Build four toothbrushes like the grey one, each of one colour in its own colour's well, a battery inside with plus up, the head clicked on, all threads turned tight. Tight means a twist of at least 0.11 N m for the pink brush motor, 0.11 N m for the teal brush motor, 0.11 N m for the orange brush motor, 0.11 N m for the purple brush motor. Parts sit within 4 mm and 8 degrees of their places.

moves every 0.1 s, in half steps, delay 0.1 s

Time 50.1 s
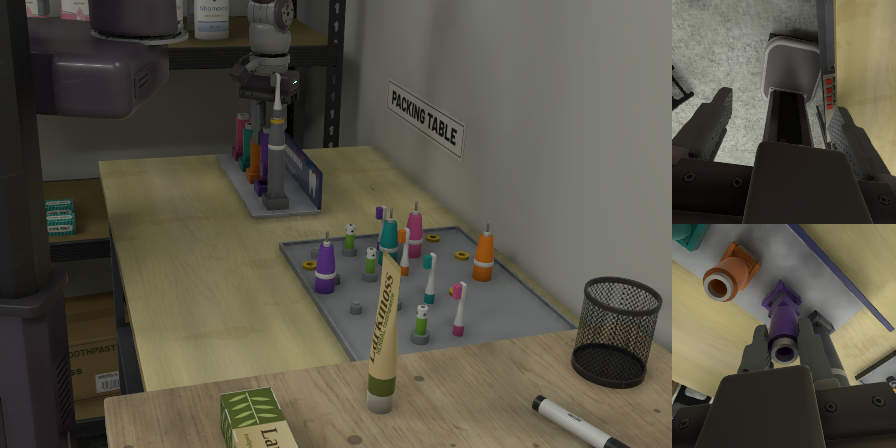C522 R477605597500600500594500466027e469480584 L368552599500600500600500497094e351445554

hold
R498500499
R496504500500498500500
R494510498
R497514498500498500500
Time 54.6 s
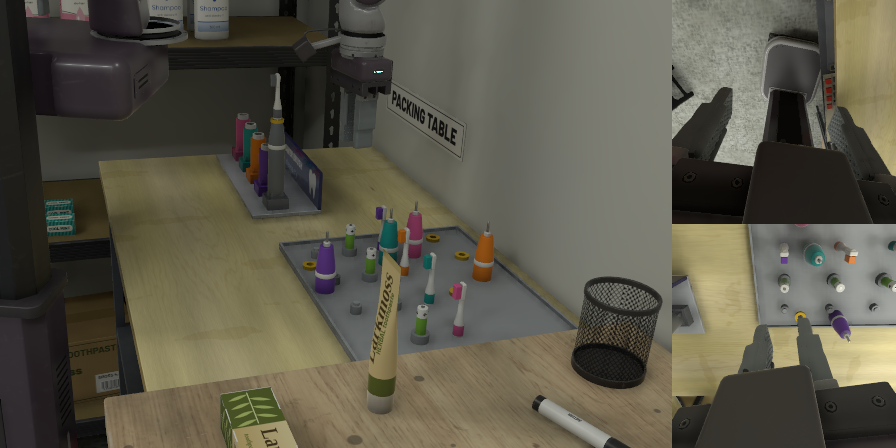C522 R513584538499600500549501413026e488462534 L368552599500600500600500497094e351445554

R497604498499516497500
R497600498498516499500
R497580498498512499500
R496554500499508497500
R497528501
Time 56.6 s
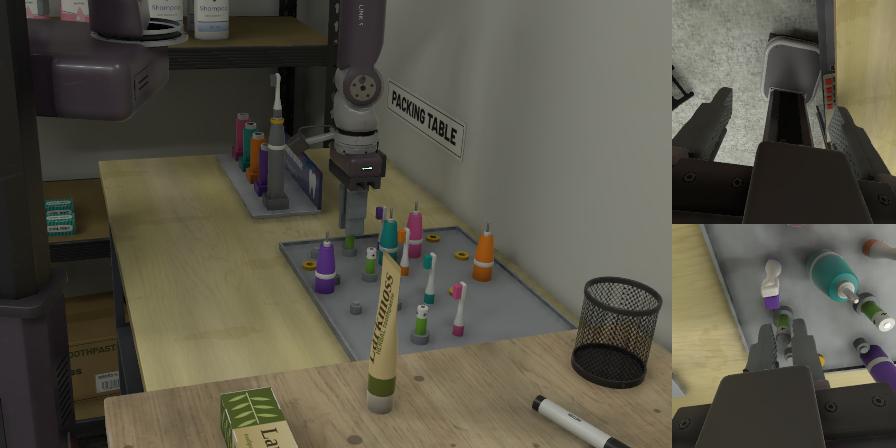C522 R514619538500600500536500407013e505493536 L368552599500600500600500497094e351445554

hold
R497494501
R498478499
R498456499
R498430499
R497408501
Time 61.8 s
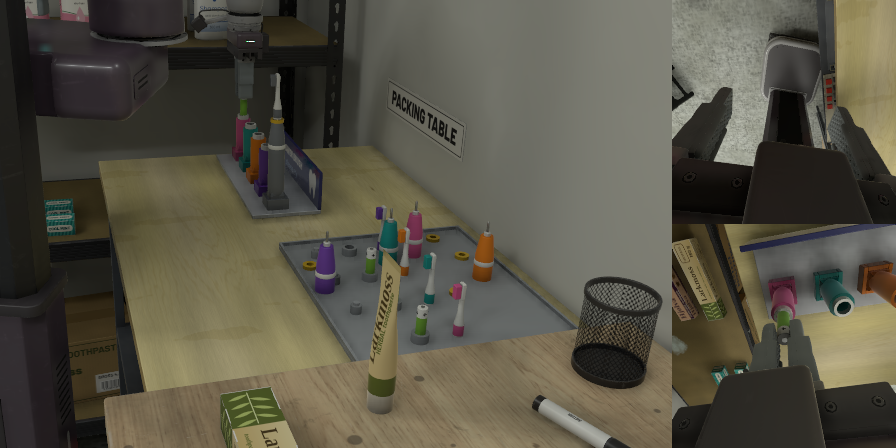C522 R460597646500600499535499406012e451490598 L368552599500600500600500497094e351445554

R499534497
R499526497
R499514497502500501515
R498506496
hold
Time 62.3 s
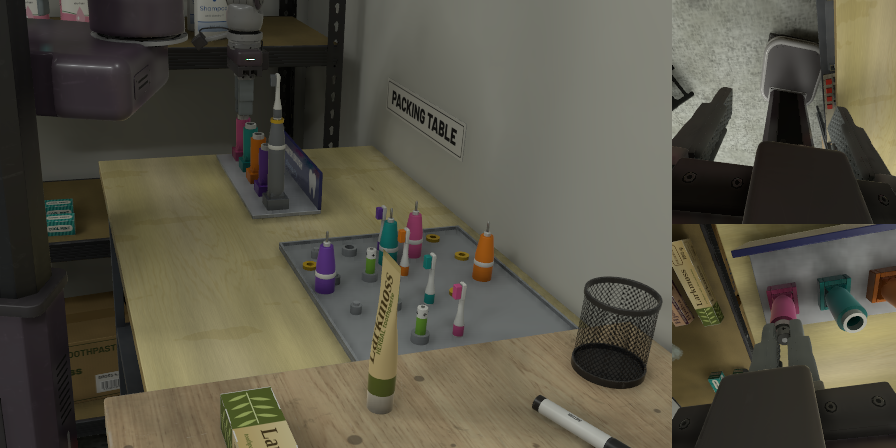C522 R460604646500600500535500406021e452496600 L368552599500600500600500497094e351445554

R499498497
R499492497
R499472497
R500450493
R502424475
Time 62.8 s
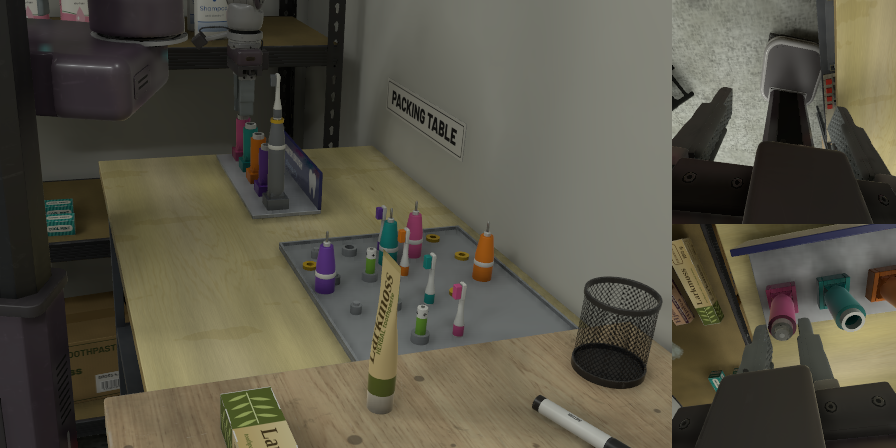C522 R460603645500600500535500406027e452495599 L368552599500600500600500497094e351445554

R502414452e499412464 Le501500503
R503428424
R505452402498500499500
R507476391
R507490388
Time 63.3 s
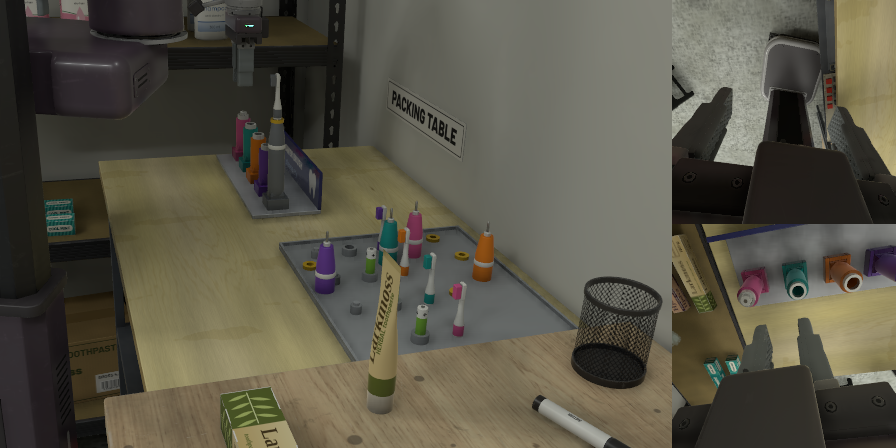C522 R461586633500600501535501406027e452474588 L368552599500600500600500497094e351445554

R508498387
R509502385
R513502385498500499500
R518502386
R525502386
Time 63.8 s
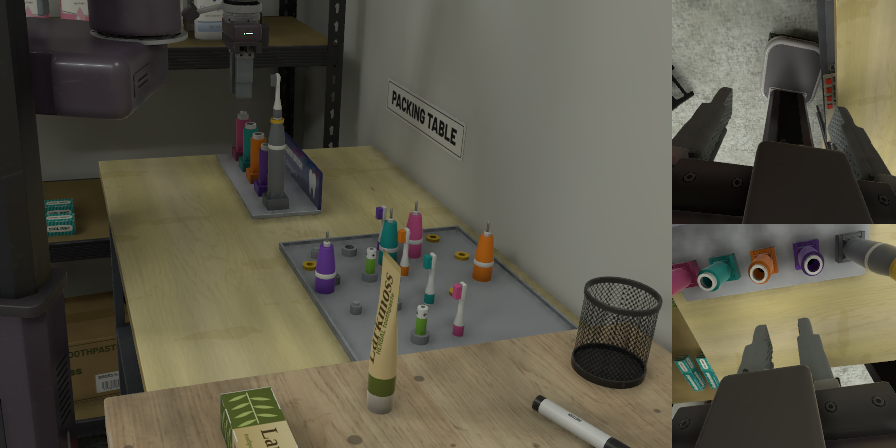C522 R464585601500600501535501406027e455464575 L368552599500600500600500497094e351445554

R531502387
R541502391498500499500
R547502395
R555502398
R562502402498500499500e552498433
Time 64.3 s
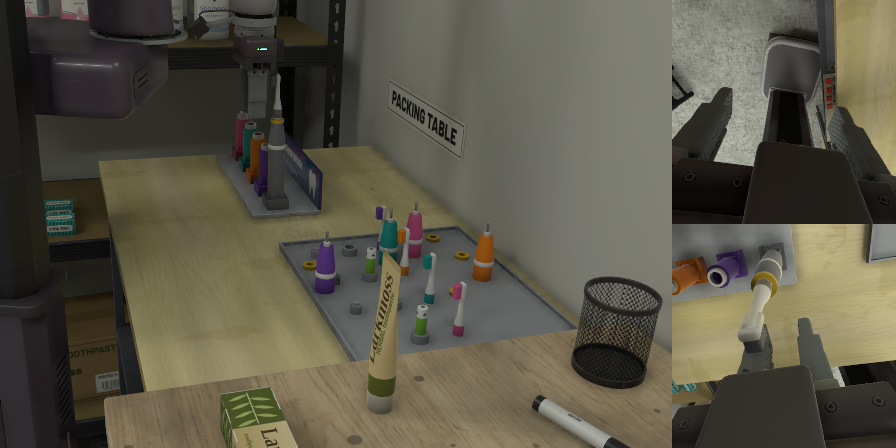C522 R472585575500600501535501406027e465460561 L368552599500600500600500497094e351445554

R568502404e554502430
R574500410e552502429
R577500412e548504428
R579500413e542508430
R577502412e540512433
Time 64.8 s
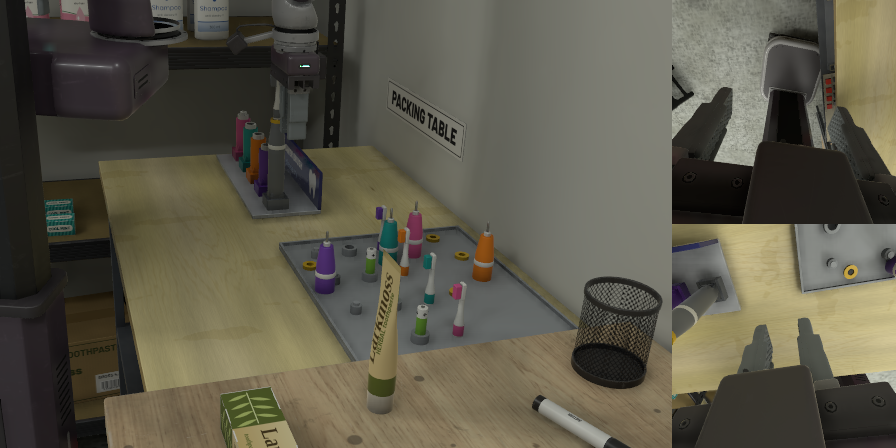C522 R491586549499600501536501407027e479461543 L368552599500600500600500497094e351445554

R576504411e538514436
R575510412e539522439
R574518417e543532444
R567542424e547548452 Le500498500
R555564435
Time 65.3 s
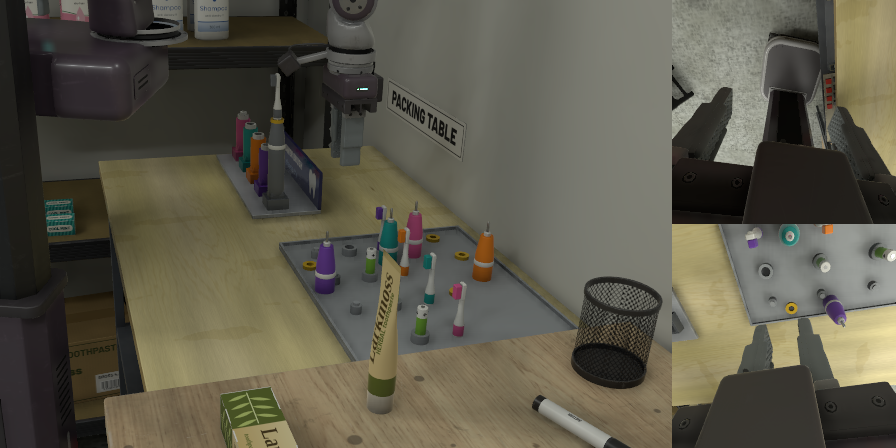C522 R512589527499600501535501407027e490466526 L368552599500600500600500497094e351445554

R538586455497500498500
R523596472
R509582486
R500558496
R498530499
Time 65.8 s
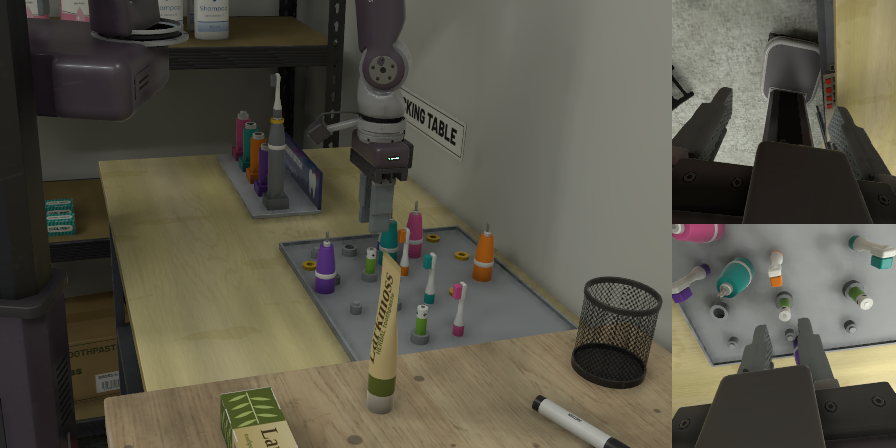C522 R521610517499600500536501407027e503486519 L368552599500600500600500497094e351445554

hold
R498500499
hold
hold
hold
hold
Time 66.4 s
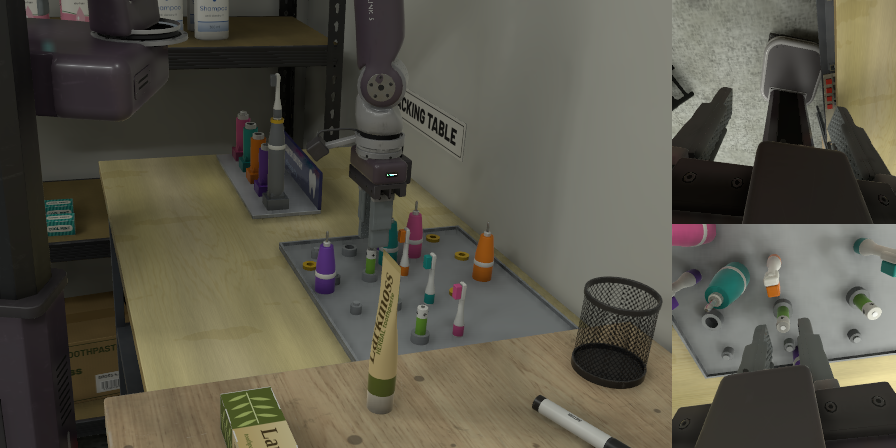C522 R521614516500600500536500407027e504489518 L368552599500600500600500497094e351445554

R496500502
hold
R497498501
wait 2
R500512500
R500524500
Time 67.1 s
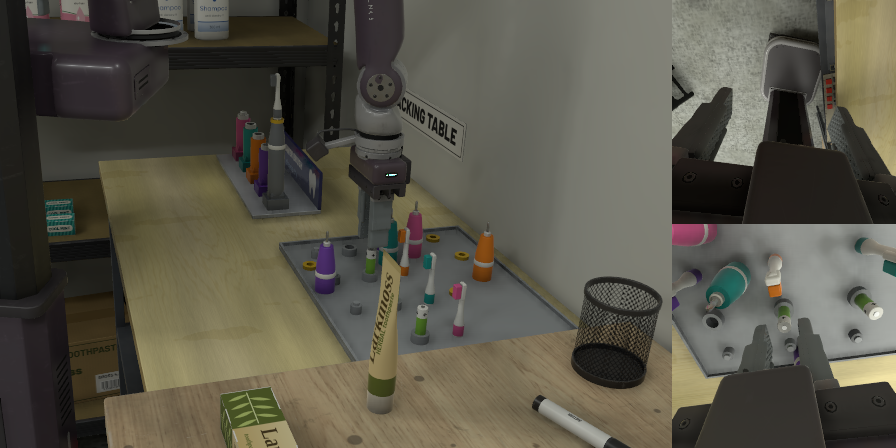C522 R521614517500600500536500407027e504489519 L368552599500600500600500497094e351445554

R498522499
R498516499
hold
hold
R497498501
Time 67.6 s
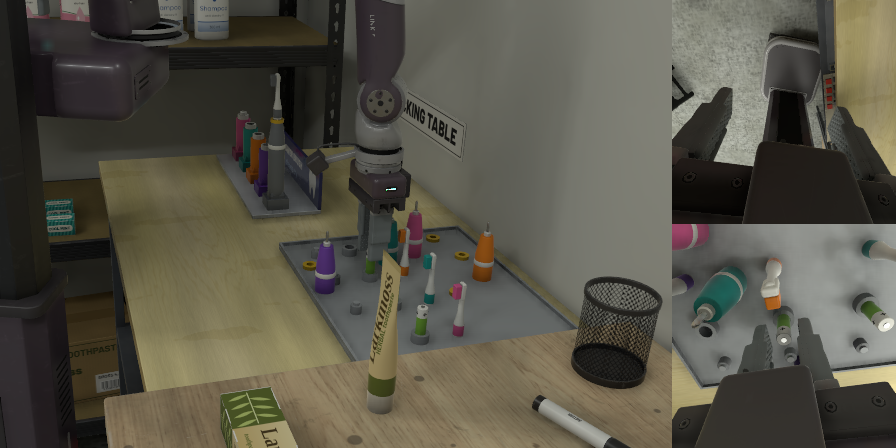C522 R521619517500600500536500407027e506494518 L368552599500600500600500497094e351445554

R497498501500500500473
hold
hold
hold
R498488499
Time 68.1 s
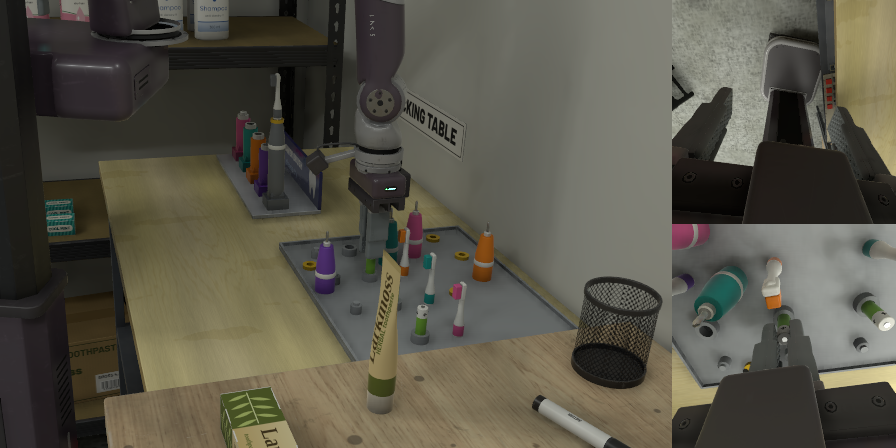C522 R521619517500600500536500407012e506494518 L368552599500600500600500497094e351445554

R498470499
R497444501
R499418502
R493404507
R484398518
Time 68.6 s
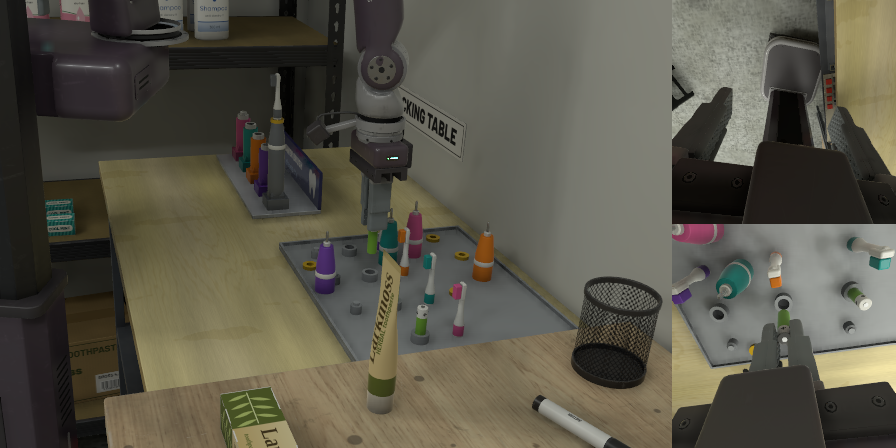C522 R521608517500600500536500407012e502484519 L368552599500600500600500497094e351445554

R469406535
R451424552
R437448566
R430474577502500501500
R425490581
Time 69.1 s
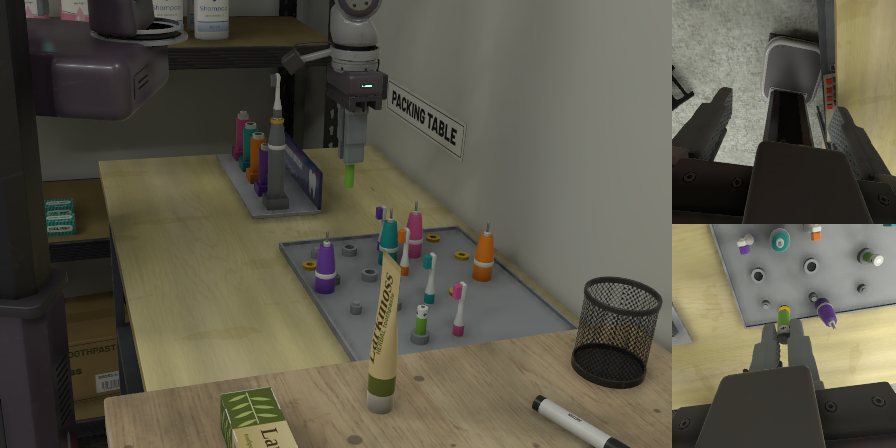C522 R510586529501600499535499406012e487464527 L368552599500600500600500497094e351445554

R425498581
R423502581
R423502581
R423502581
R423502584
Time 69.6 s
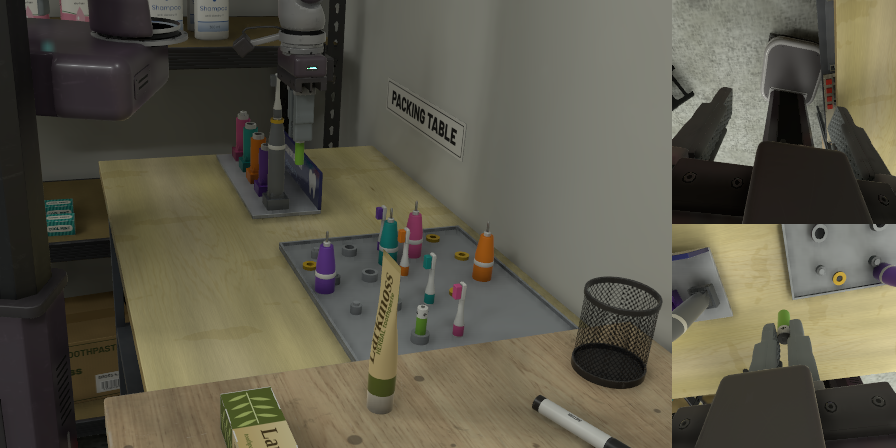C522 R490586550501600499535499406012e478461543 L368552599500600500600500497094e351445554

R427502586e446504563 Le500498500
R432502589e443504561
R437502595502502501500e448508564
R442504598e457510565
R452504602e460514560
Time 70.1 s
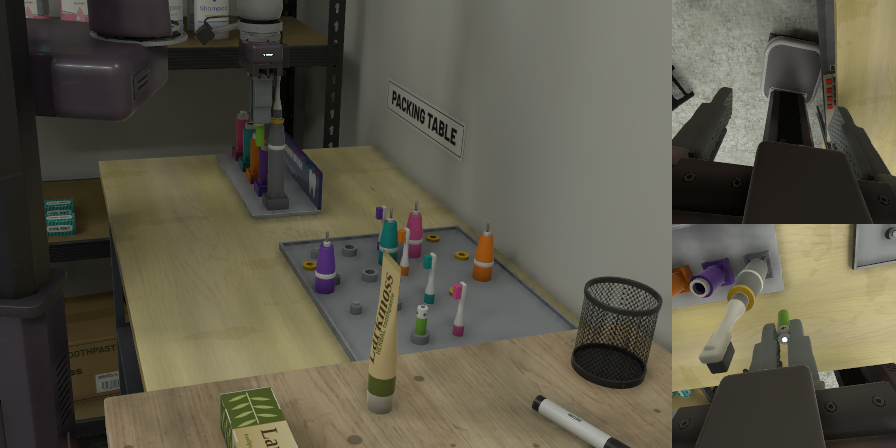C522 R473587573501600499535499406012e465462560 L368552599500600500600500497094e351445554

R461502606e465516551 Le498500499
R469502606
R478502607
R485502609
R493502609
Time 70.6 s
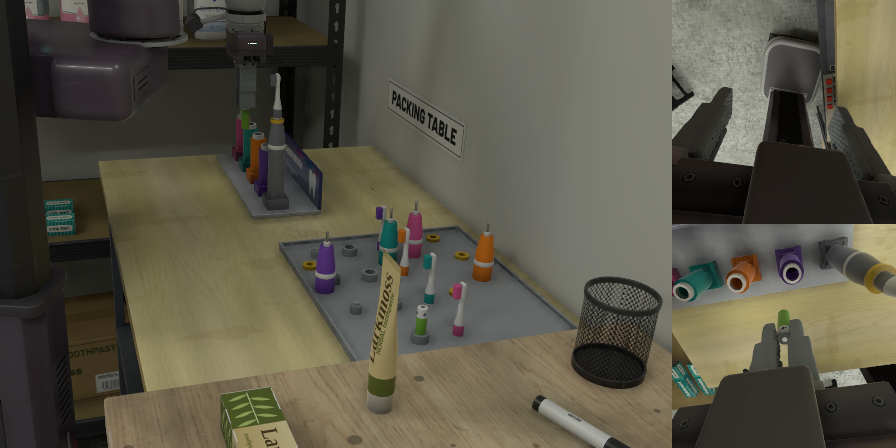C522 R466588598501600499534499406012e456467574 L368552599500600500600500497094e351445554

R496504607503500502500
R497506605
R498512589
R499518558
R500518531
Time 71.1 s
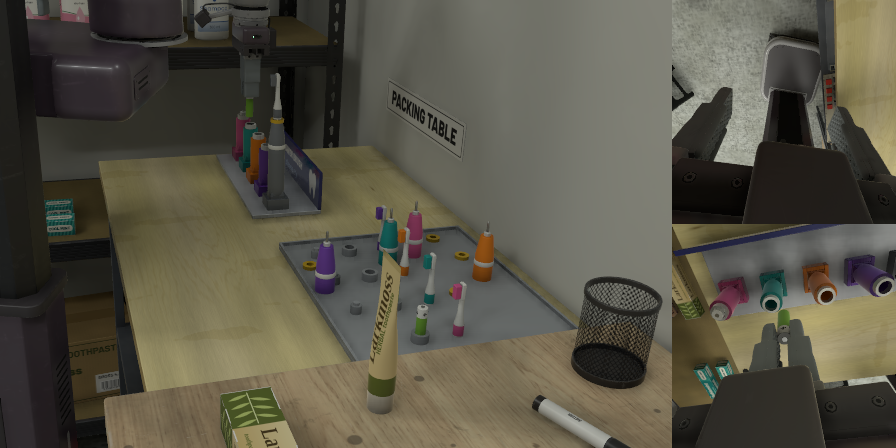C522 R465590627500600499534499406012e455477587 L368552599500600500600500497094e351445554

R498508511
hold
R498498499500500500500
hold
hold
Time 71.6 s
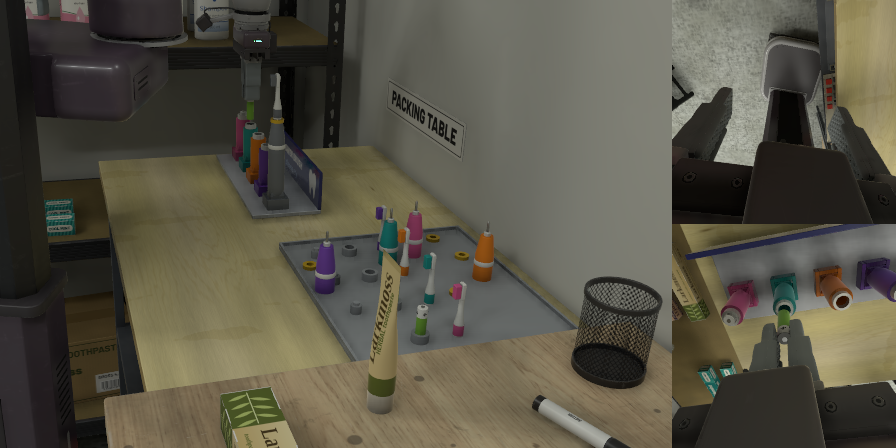C522 R465592630500600500534500406012e455480589 L368552599500600500600500497094e351445554

R499504497
R500510496
hold
hold
hold
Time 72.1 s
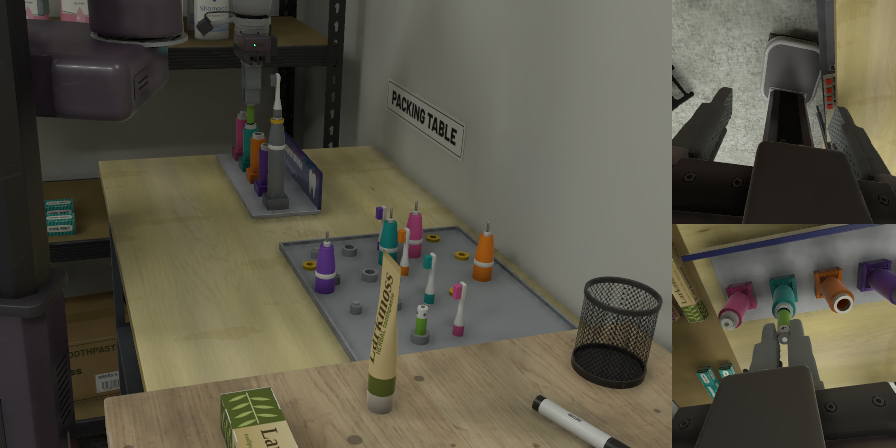C522 R466594630500600500534500406012e455481590 L368552599500600500600500497094e351445554

hold
hold
hold
R499498497
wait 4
R500502500
R500504500
R499506497
hold
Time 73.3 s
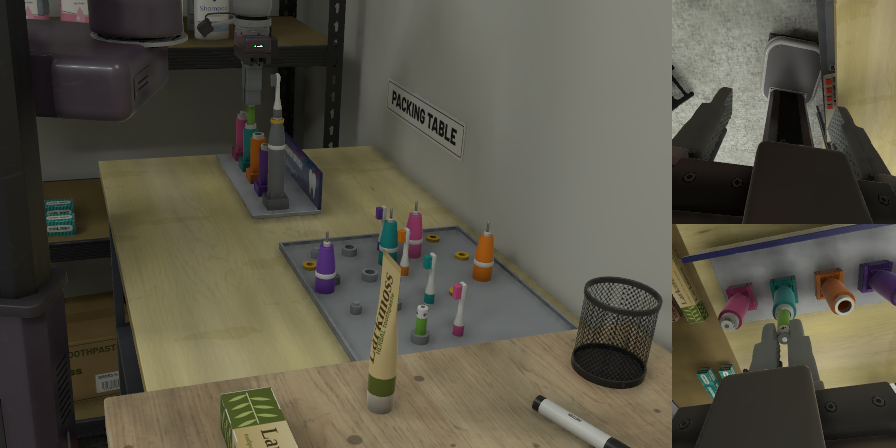C522 R466595630500600500534500406012e455482590 L368552599500600500600500497094e351445554

R499500497
hold
hold
R499512497
R499526497
R499534497
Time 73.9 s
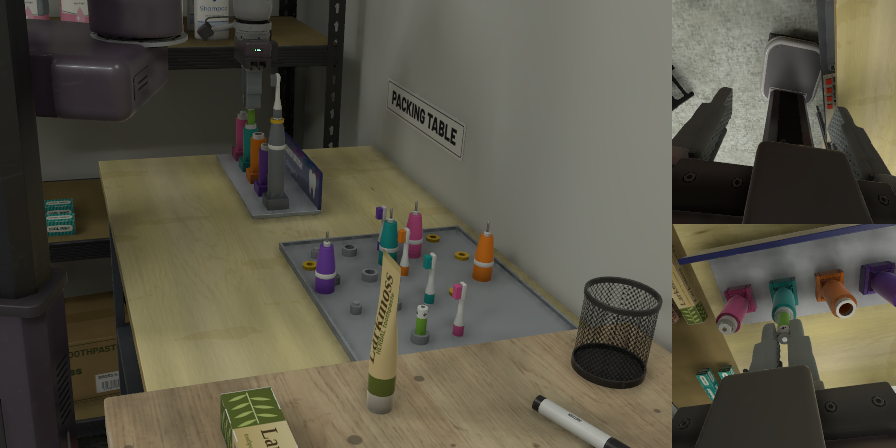C522 R466597630500600500534500406012e455483591 L368552599500600500600500497094e351445554

R498534499
R498526499
R498516496500500500515
hold
hold
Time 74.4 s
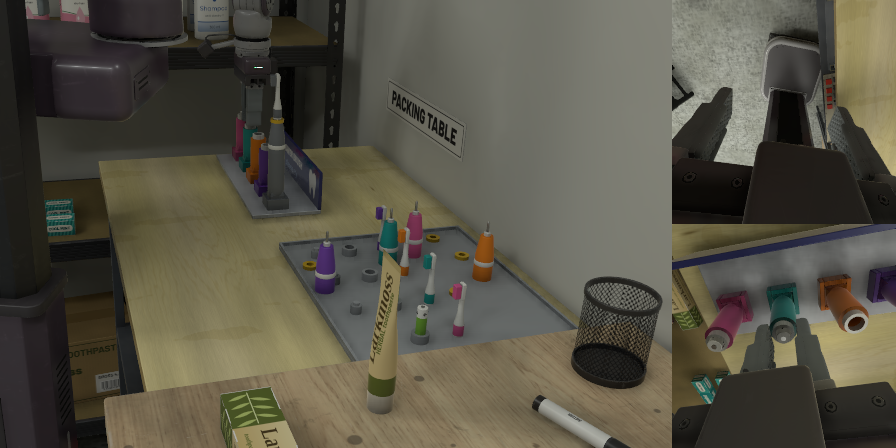C522 R466604630500600499534500406024e456489594 L368552599500600500600500497094e351445554

hold
R500494500
R500474500
R498448496
R499422483
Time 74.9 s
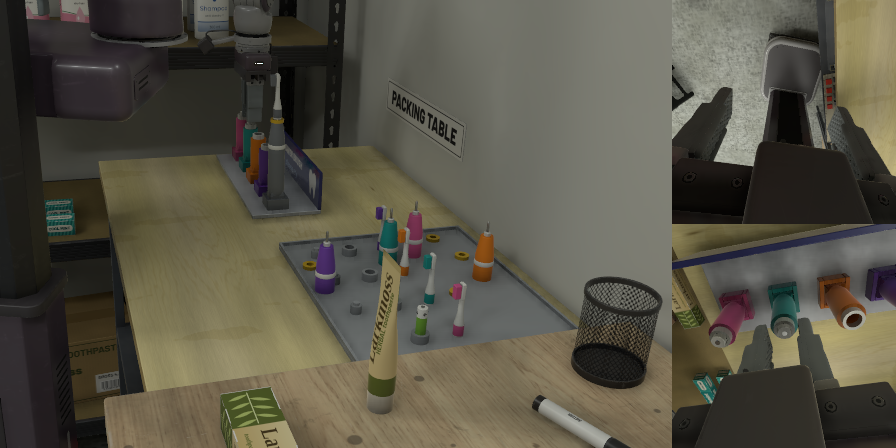C522 R466601630500600500534500406027e456487593 L368552599500600500600500497094e351445554

R497406467
R498416440
R498440413
R499470397
R500494388
